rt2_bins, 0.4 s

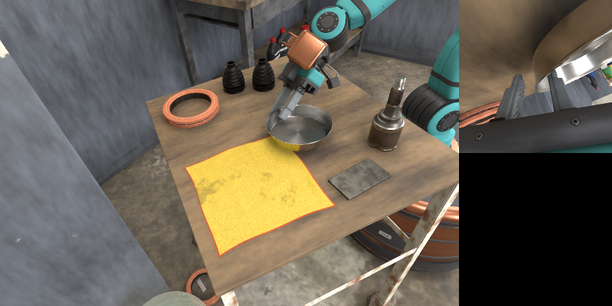R 591 179 845, 62 45 -64, -38 89 26, 32. Camera 681 778 1297, 6 -72 -69, -99 4 -13

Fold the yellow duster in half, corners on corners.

0 128 128 128 128 128 128 255
